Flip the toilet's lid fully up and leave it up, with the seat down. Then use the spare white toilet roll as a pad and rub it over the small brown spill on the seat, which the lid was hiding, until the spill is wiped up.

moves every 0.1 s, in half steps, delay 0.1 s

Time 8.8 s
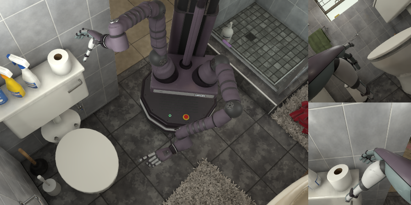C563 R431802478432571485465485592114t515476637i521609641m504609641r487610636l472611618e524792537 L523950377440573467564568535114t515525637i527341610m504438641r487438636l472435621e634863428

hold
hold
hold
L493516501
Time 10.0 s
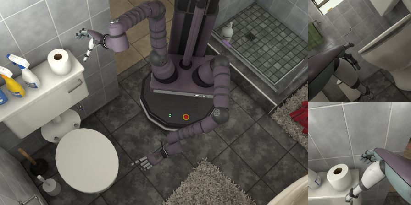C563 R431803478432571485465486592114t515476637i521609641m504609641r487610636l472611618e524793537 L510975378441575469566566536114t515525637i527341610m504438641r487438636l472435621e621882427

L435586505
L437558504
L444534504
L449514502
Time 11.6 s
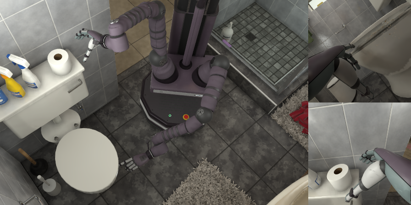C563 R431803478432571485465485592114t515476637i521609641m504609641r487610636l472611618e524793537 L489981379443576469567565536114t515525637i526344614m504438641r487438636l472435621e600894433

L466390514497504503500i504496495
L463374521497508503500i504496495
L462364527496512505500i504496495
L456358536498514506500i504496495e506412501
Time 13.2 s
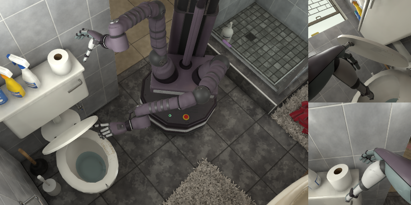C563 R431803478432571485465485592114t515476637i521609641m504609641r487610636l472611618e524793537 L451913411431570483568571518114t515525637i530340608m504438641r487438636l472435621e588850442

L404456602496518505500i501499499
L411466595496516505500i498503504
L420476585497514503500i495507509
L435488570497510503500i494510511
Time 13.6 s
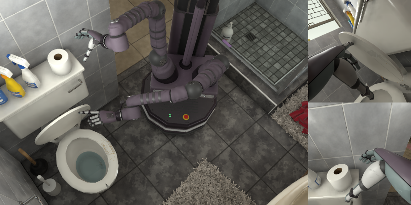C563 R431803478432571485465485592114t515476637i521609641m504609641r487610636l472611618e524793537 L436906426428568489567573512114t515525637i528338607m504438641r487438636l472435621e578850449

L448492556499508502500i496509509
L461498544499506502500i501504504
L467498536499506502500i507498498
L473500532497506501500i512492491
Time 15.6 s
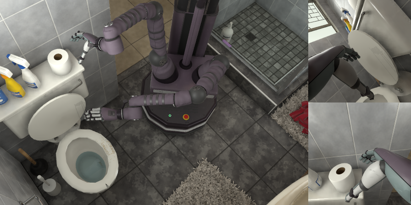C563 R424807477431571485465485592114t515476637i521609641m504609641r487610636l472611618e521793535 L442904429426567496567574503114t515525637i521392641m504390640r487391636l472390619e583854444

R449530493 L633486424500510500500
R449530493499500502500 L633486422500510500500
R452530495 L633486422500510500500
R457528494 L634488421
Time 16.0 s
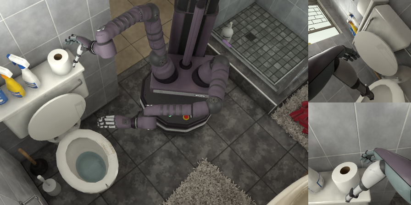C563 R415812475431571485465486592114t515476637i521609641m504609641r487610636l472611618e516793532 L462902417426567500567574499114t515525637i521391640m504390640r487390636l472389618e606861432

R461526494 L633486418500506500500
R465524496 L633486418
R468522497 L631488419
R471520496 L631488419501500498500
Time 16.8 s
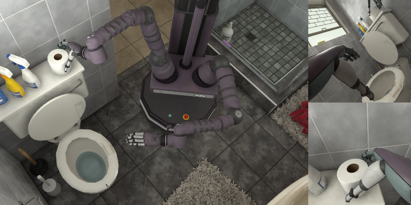C563 R404820473431571485465485592114t515476637i521609641m504609641r487610636l472611618e509795528 L503899391427568502568573498114t515525637i521391640m504390640r487390636l472389618e642887428

R479516498 L619492421502492496500
R479516498 L607490428502492496500
R482514497 L589492440501492498500
R486512498 L567494455
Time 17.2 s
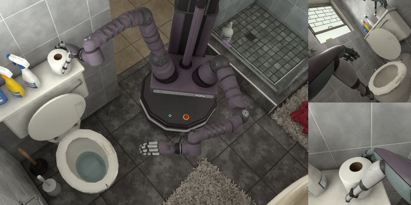C563 R401823472431570485465485592114t515475637i521609641m504609641r487610636l472611618e507795527 L522898378428569499569572502114t515525637i521391640m504390640r487390636l472389618e653889430

R489508500 L543496471
hold
hold
L504498500
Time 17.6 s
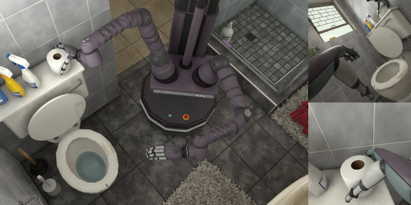C563 R399825472431570485465485592114t515475637i521609641m504609641r487610636l472611618e506796526 L528898373428569498569572503114t515525637i521391640m504390640r487390636l472389618e656890431

R502498501
hold
hold
hold
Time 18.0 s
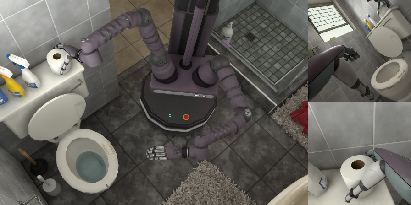C563 R399825472431570485465485592114t515475637i521609641m504609641r487610636l472611618e505796526 L529898373428569498569572503114t515525637i521391640m504390640r487390636l472389618e656890432

hold
hold
hold
hold
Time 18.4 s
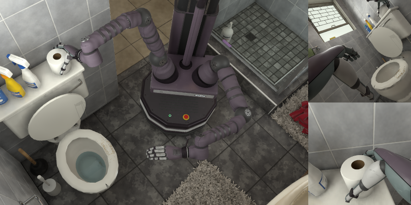C563 R399825472431570485465485592114t515475637i521609641m504609641r487610636l472611618e505796526 L529898373428569498569572503114t515525637i521391640m504390640r487390636l472389618e656890432

hold
hold
hold
hold
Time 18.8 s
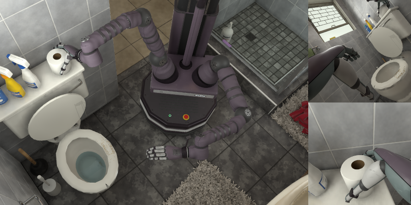C563 R399825472431570485465485592114t515475637i521609641m504609641r487610636l472611618e505796526 L529898373428569498569572503114t515525637i521391640m504390640r487390636l472389618e656890432

hold
Rt500504502i500495500m500495500r500495500l500496502
hold
Ri500499500m500495500r500495500
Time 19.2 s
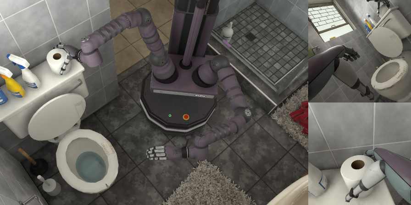C563 R399825472431570485465485592114t515477638i521607641m504607640r488608636l472609619e505796526 L529898373428569498569572503114t515525637i521391640m504390640r487390636l472389618e656890432

Rt500504501i500502500m500495500r500495500l500493501
Rt500503501m500495500r500495500
Ri500501500m500495500r500495500
Rm500495500r500495500l500496500
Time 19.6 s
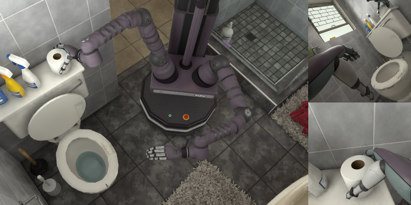C563 R399825472431570485465485592108t515481639i521608641m504601640r488601636l472601621e505796526 L529898373428569498569572503114t515525637i521391640m504390640r487390636l472389618e656890432

Rt500508502i500496501m500498500r500499500l500501500
Rt500521504i500489502m500496500
Rt500532505i499483502m500493500r500498500
Rt500528504i499484502m500491500r500494500
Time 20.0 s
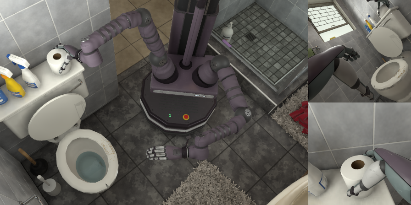C563 R399824472431570485465485592098t515489641i521604641m504600641r488600636l472602621e505796526 L529898373428569498569572503114t515525637i521391640m504390640r487390636l472389618e656890432

Rt500524501i499484501m500487499r500492500l500498500
Rt500521501
Ri500487501r500493500
Rt501521500i500487500m500488499r500492500l500498500
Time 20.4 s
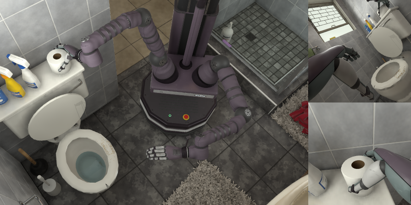C563 R399824472431570485465485592086t515496642i520598642m504596640r487595636l472600621e505796526 L529898373428569498569572503114t515525637i521391640m504390640r487390636l472389618e656890432

hold
Rt501522500i500487500m500489499r500492500l500497500
Rt500523499i500487500m500489499l500497500
hold
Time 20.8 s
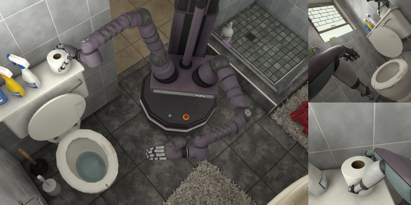C563 R399825472431570485465485592083t516497642i521595641m504594640r487592636l472597621e505796526 L529898373428569498569572503114t515525637i521391640m504390640r487390636l472389618e656890432

hold
Rt500525499i500487499m500488499r501493500l500498500
hold
hold
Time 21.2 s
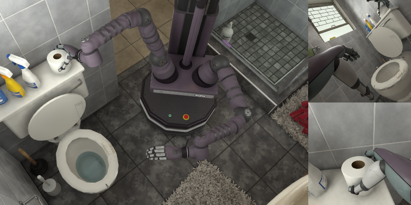C563 R399825472431570485465485592081t515496641i521594641m504592640r488591636l472594621e505796526 L529898373428569498569572503114t515525637i521391640m504390640r487390636l472389618e656890432

hold
hold
hold
hold
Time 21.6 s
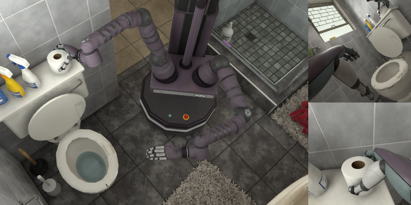C563 R399825472431570485465485592081t515496641i521593641m504591640r488590636l472593621e505796526 L529898373428569498569572503114t515525637i521391640m504390640r487390636l472389618e656890432

hold
hold
hold
hold
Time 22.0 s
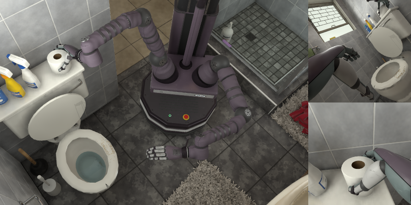C563 R399825472431570485465485592081t515496641i521593641m504591640r488590636l472593621e505796526 L529898373428569498569572503114t515525637i521391640m504390640r487390636l472389618e656890432

hold
hold
hold
hold
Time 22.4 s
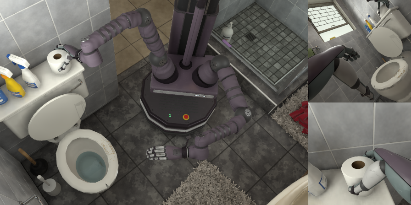C563 R399825472431570485465485592081t515496641i521593641m504591640r488590636l472593621e505796526 L529898373428569498569572503114t515525637i521391640m504390640r487390636l472389618e656890432

hold
hold
hold
hold
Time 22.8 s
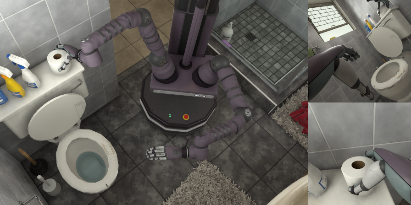C563 R399825472431570485465485592081t515496641i521593641m504591640r488590636l472593621e505796526 L529898373428569498569572503114t515525637i521391640m504390640r487390636l472389618e656890432

R504476502
R511456496499498502500
R537448479499496502500
R569452460500492500500
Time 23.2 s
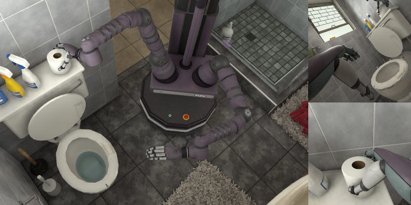C563 R399821471431570484464485592080t516496641i521593641m504591640r488590636l472593621e505796526 L529898373428569498569572503114t515525637i521391640m504390640r487390636l472389618e656890432

R601468443500488500500
R617480431500486500500
R626490426500484500500
R625500423500484500500e517496501
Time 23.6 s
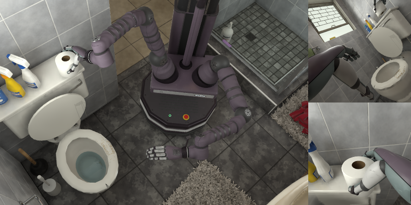C563 R414816462431570480459485590080t516496641i521593641m504591640r488590636l472593621e508795527 L529898373428569498569572503114t515525637i521391640m504390640r487390636l472389618e656890432

R619522421500482500500
R609546423500482500500
R590576428500482500500
R569602436500482500500
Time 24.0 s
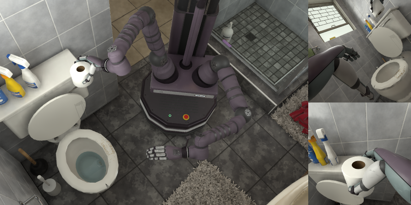C563 R433820449433570474451485586080t516496641i521593641m504591640r488590636l472593621e510794527 L529898373428569498569572503114t515525637i521391640m504390640r487390636l472389618e656890432

R545622445500484500500
R526634455501486498500
R517640461501488498500
R509644463501488498500
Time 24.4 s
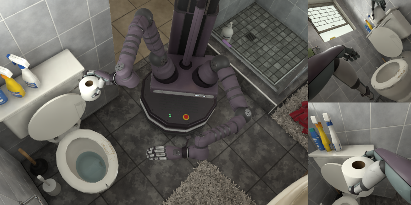C563 R440840439436570469443485581080t516496641i521593641m504591640r488590636l472593621e508795525 L529898373428569498569572503114t515525637i521391640m504390640r487390636l472389618e656890432

R509644465498488499500
R509644465498488499500
R508644466500488500500
R506644466500488500500
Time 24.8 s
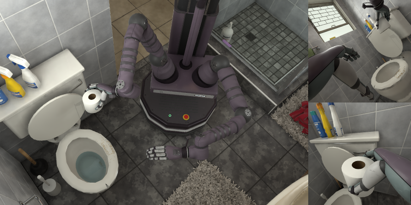C563 R441863433438570464438485577080t516496641i521593641m504591640r488590636l472593621e501798518 L529898373428569497569572503114t515525637i521391640m504390640r487390636l472389618e656890432

R506644466501488498500
R507644464500488500500e430552424
R509644465500486500500e428560419
R509644465500488500500e429568417 Le498506499
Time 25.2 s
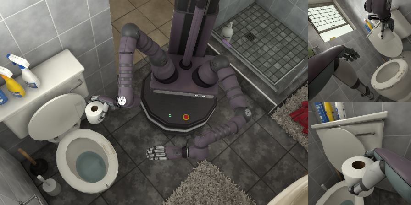C563 R442886427441570461433485573080t516496641i521593641m504591640r488590636l472593621e491804507 L529898373428569497569572503114t515525637i521391640m504390640r487390636l472389618e656890432

R509642465498488499500e434576415
R509642465500488500500
R508640466500488500500
R507636468500488500500t499525499i500489500r499495500l500499500
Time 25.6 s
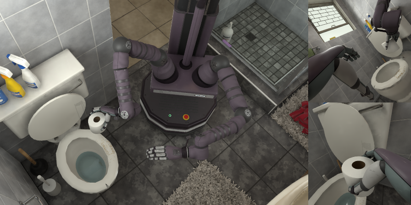C563 R443909421443570457429485568080t516496641i521593641m504591640r488590636l472593621e480815494 L529898373428569497569572503114t515525637i521391640m504390640r487390636l472389618e656891432

R507626473500490500500
R505614478500492500500
R504598486
R503584493e479566458
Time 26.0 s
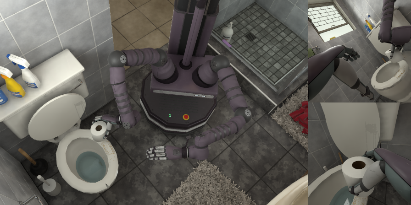C563 R444930416446570454425484565080t515496640i521593641m504591640r487590636l472593621e474828481 L529898373428569497569572503114t515525637i521391640m504390640r487390636l472389618e656891432

R502572496e479562467
R500564500m501491500r501495500e483554473
R500554500
R502546501
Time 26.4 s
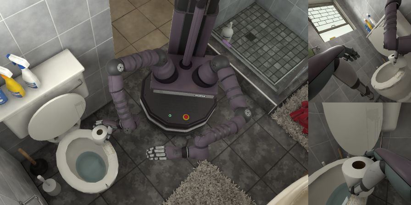C563 R444942415446570454425485564080t515496640i521593641m504591641r487590636l472593621e471838475 L529898373428569497569572503114t515525637i521391640m504390640r487390636l472389618e656891432

R502528501
hold
hold
hold
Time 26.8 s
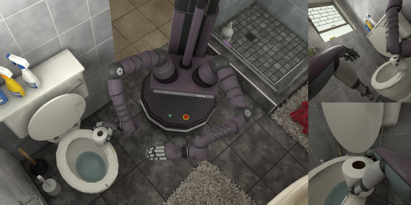C563 R444947415446570453425485564080t515496640i521593641m504591641r487590636l472593621e470843472 L529898373428569498569572503114t515525637i521391640m504390640r487390636l472389618e656891432

R502498501
hold
hold
hold
